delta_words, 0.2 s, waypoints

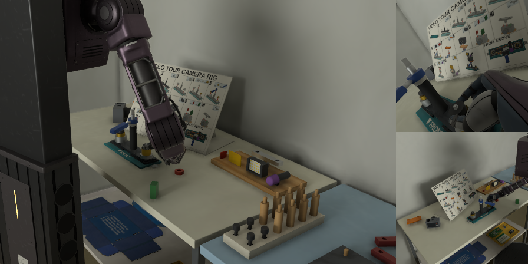R -156 574 1425, -82 35 46, 49 0 87, 11, tips 12 23 104, 13 56 106, 5 38 53, -8 35 47, -18 35 43. Base. Camera 636, 1 34 94, 100 -3 0

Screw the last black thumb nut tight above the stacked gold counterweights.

R away 2 cw 6 close 11t506534485i506466482m500500500r500500500l500500500 B500500500
